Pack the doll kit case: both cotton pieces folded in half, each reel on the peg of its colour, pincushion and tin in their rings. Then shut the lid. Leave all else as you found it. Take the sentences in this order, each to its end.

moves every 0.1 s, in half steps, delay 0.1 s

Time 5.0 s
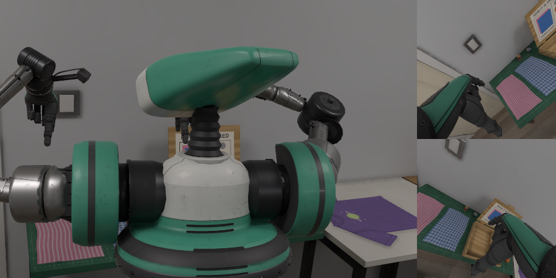C517 R488596568501600499478501597072t515488623i515606624m506544575r490540566l479539560e576570546 L406596542500600500522500402072t515512623i515394624m506456574r490460566l479461560e376594458

R500554503e495560519 L500552503e496550502
R498552499e495556519 L500552500e496546499
R500548497e495558519 L500550497e496550505
R500544500e494556521 L500544500e496552512
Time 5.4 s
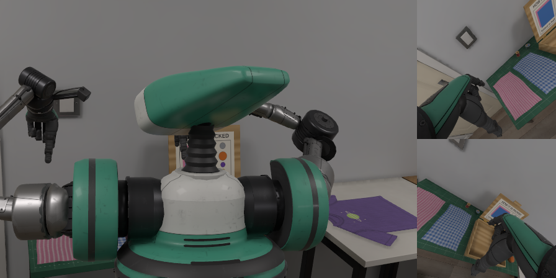C517 R488609568501600499478501597072t515488623i515606624m506544575r490540566l479539560e575585552 L406609543500600499522499402072t515512623i515394624m506456574r490460566l479461560e375608459

R499546502497500500500e494558521 L502546501e496550512
R500546500e493558522 L500548500497500500500e497550508
R501538498e494550518 L498538499e496544509
R501534498e492544517 L501534498500500500500e496542509
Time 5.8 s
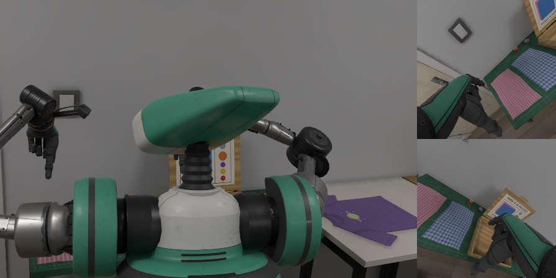C517 R488618569501600498478502597072t515488623i515606624m506544575r490540566l479539560e574597556 L406618543500600498522498402072t515512623i515394624m506456574r490460566l479461560e374619461

R501542498e493552520 L502540497e495548506
R498544499e490556523 L501544498e495552506
R498540499e488556523 L500542500e496554509
R501534496e489550522 L500536497e496550509
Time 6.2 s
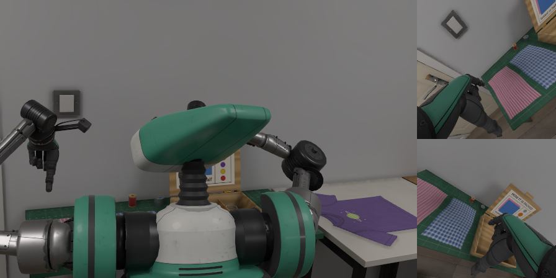C517 R488626569501600498478502597072t515488623i515606624m506544575r490540566l479539560e573606559 L406626543500600499522499402072t515512623i515394624m506456574r490460566l479461560e374626462

R502526494503500500500e488546519 L501528496502502501500e495556526
R502514494e488534516 L502514494e495552534
R501502498 L501502496e496528522
R501496498 Le499504504
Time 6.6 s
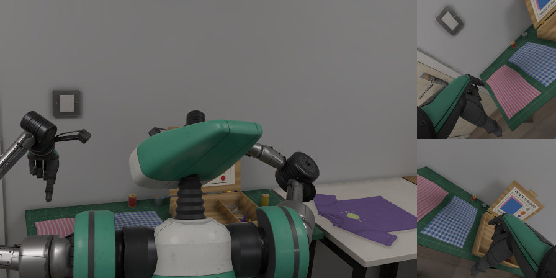C517 R488631568501600499478501597072t515488623i515606624m506544575r490540566l479539560e570616563 L406631542500600500521500402072t515512623i515394624m506456574r490460566l479461560e372638468

R501498496 L502498497500500500500
hold
R499506502500500500500
E497499
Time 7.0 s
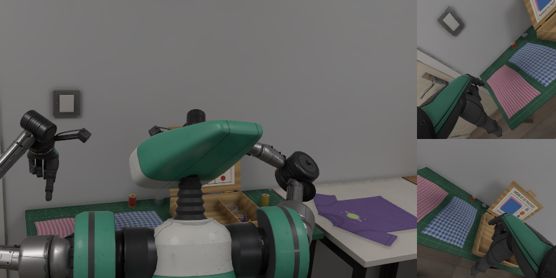C517 R488630567501600500478501597072t515488623i515606624m506544575r490540566l479539560e570615563 L406630542500600500521500402072t515512623i515394624m506456574r490460566l479461560e373638468

E479493
E452485
R501500498 E430477
E427477
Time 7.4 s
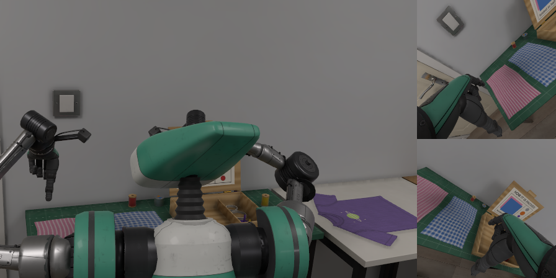C517 R488631567501600500478500597072t515488623i515606624m506544575r490540566l479539560e570615563 L406630542500600500521500402072t515512623i515394624m506456574r490460566l479461560e372638468

E447483
hold
hold
hold
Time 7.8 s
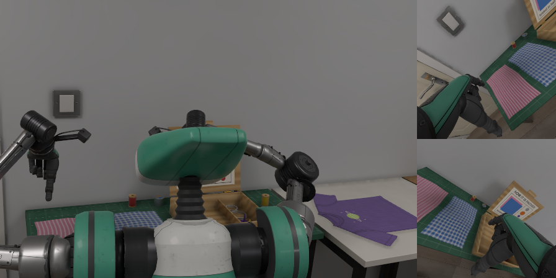C517 R488631567501600500478501597072t515488623i515606624m506544575r490540566l479539560e570615563 L406630542500600500521500402072t515512623i515394624m506456574r490460566l479461560e372638468

hold
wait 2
R479512506499498502500t500502501i500498501e494486498 L495512509501498496500t500498501i500502501
R454524510499494502500t500507501i500493501 L487524519502498494500t500493502i500507502
R429536517499490504500t500512501i500488501e472480501 L479538531501498492500t500488501i500512501
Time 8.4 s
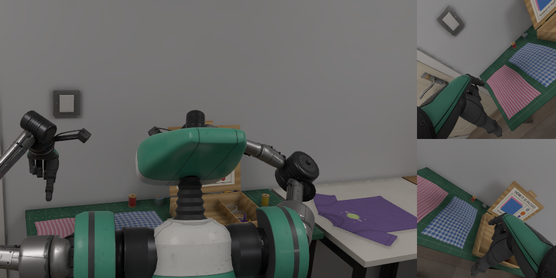C517 R486633568500600499477501597070t515489623i515604624m506544575r490540566l479539560e568614563 L406632543501600500522500402070t515511623i515396624m506456574r490460566l479461560e373639466

R413542520498488506500t500514501i500489500e458486505 L473544537502498488500t500487501i500512501
R407550520500488506500i500492499 L472554541502498486500i500508499
R405556521498488506500i500498500 L470560545502498486500i499502499
R406552524498488506500t500495499i500498500 L468558546504496487500i499501499
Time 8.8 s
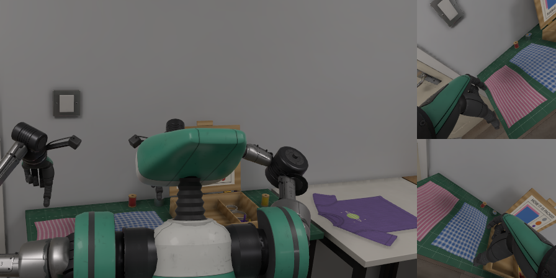C517 R470640571498600498470501595049t515504626i515590625m506544575r490540566l479539560e561613564 L401641550509600501523499403050t515498626i515410626m506456574r490460566l479461560e373648469

R406550522499488508500t500504500i500489500m500500498r500500498l500500498 L469558544504496487500t500504499i500501500
R405550519499488508500t500501500i500499500m500500499r500500499l500500499 L471556543504498487500t500496500i501511500m500500498r500500499l500499499
R405552521497488508500t500505500i500496500 L471556543504498489500t500501499i500500501m500500499r499500500
R405552521498488506500t500499499i500506500m500500501r500500501l500500501 L473560544504498489500t500499499i500497500m500500501
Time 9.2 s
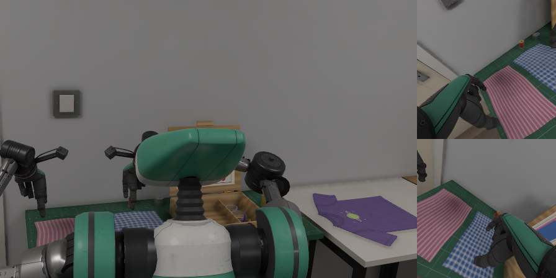C517 R447653576494600495460502592045t515505625i515585626m506544573r490540565l479539559e543620566 L394654561520598504525499403045t515496625i515416625m506456573r490460566l478461559e376662471

R407554520500490506500 L479564539504496489500t500501499m500500501l501500501
R415562516500490506500 L489564528503498492500
R429570512498492506500 L500560519501498496500r501500500
R454564506 L507546511
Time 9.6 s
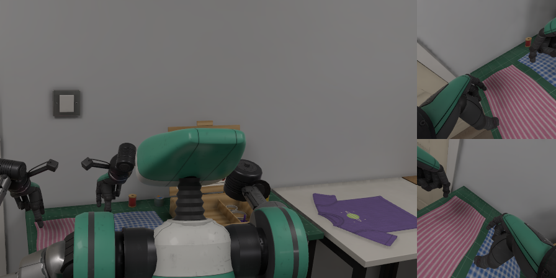C517 R430663580492599494454502589047t515504624i515589626m506544574r490540566l479539560e532625564 L391666568527596506526499404048t515496624i515411625m506456574r489460566l479461560e379667472

R477552499501498503500 L507532504
R492530497 L504516499
R499512497 L503506499
hold
